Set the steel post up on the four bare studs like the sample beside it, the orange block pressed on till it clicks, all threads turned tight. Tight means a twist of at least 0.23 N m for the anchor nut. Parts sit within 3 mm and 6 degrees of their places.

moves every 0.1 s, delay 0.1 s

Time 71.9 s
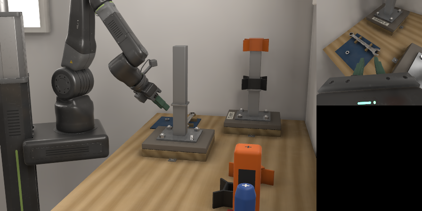C513 R503585621558570542558500419029e441456615

R501506536500481500500
R501508536500481500500
R501510537500482500500
R502513537501483500500
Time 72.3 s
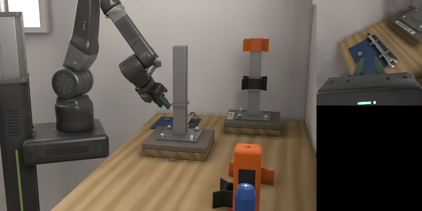C513 R504588635546570555577500436029e450458617

R503517532501485500500
R503518525500488500500
R501511514500493500500
hold
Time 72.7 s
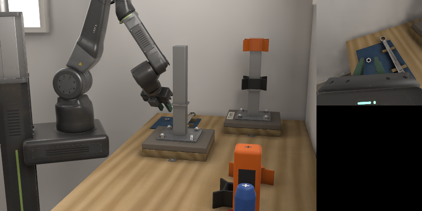C513 R505595648533570563588501453029e463463619

hold
hold
R499500500
R501506503
